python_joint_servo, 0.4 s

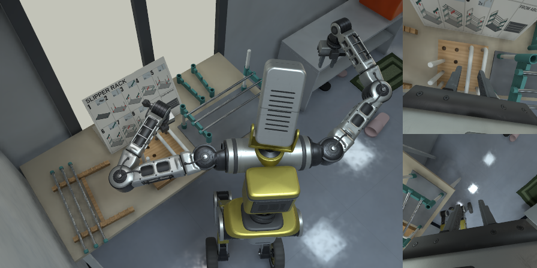R joints 108 49 -87 74 97 -110 30, 500 -330 328, 0 0 -100, -5 -100 0, 40. L joints 117 106 -105 138 82 -95 61, 288 396 202, 22 10 -97, 48 -87 2, 38. Torso joints 338. Base. Camera -605 269 1573, 53 -3 -85, -5 -100 0
right.servo_j([1.887, 0.852, -1.514, 1.287, 1.697, -1.914, 0.517])
right.gripper.move(0.040)
left.servo_j([2.044, 1.847, -1.828, 2.410, 1.425, -1.661, 1.063])
left.gripper.move(0.038)
torso.move(0.338)
base.move(0.000, 0.000, 0.000)

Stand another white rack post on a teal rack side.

right.servo_j([1.883, 0.853, -1.515, 1.290, 1.696, -1.910, 0.517])
left.servo_j([2.012, 2.154, -1.795, 2.348, 1.357, -1.697, 0.771])
torso.move(0.340)
